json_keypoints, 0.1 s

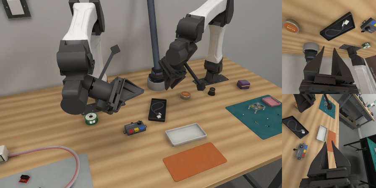R 306 -216 215, 24 83 -50, 71 20 67, 17. L 191 -37 117, -41 -24 -88, 23 -96 16, 28. Camera 768 -392 552, -76 30 -58, 37 93 0
{"right": {"points": [277.1, -315.8, 275.5, 292.6, -219.7, 202.9, 318.7, -212.3, 227.7]}, "left": {"points": [240.3, -7.7, 222.7, 196.7, -60.0, 121.0, 185.8, -13.7, 113.3]}}

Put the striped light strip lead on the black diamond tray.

{"right": {"points": [277.1, -315.8, 275.5, 292.5, -219.8, 202.8, 318.8, -212.3, 227.8]}, "left": {"points": [235.3, 2.3, 233.0, 191.2, -49.1, 131.0, 180.3, -2.7, 123.8]}}
